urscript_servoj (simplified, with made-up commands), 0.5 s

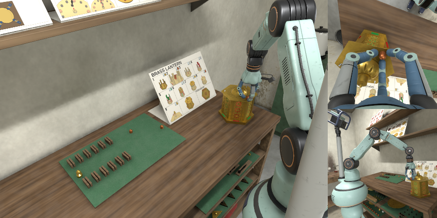R joints 48 39 88 4 50 -126, 367 -422 966, -1 -1 -100, 25 97 -1, 23, tips 0 -20 146, 17 10 146, -17 9 147. Torso joints 312. Base. Camera -62 533 1587, 61 -55 -57, -69 -72 -5
servoj([0.8439, 0.6768, 1.5427, 0.0706, 0.8668, -2.2008])
rq_move(213)
set_thumb([0.000, -0.020, 0.146])
set_index([0.017, 0.010, 0.146])
set_middle([-0.017, 0.009, 0.147])
set_torso([0.312])
set_base([0.000, 0.000, 0.0000])

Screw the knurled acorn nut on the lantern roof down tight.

servoj([0.8446, 0.6745, 1.5473, 0.0733, 0.8603, -2.8261])
rq_move(255)
set_thumb([0.000, -0.013, 0.147])
set_index([0.012, 0.007, 0.146])
set_middle([-0.011, 0.007, 0.147])
